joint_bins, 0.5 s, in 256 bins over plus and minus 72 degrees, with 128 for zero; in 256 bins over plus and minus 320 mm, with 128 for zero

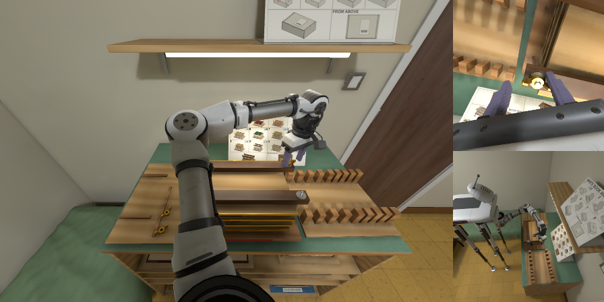R joints -21 109 87 94 -110 -91 -101, 699 -250 209, 0 -1 -100, -45 89 -1, 60. Torso joints 670. Base. Head 0 39. Camera 255 0 613, 78 0 -63, 0 -100 0

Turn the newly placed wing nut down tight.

124 130 128 134 126 130 122 140 128 128 128 128 128 128
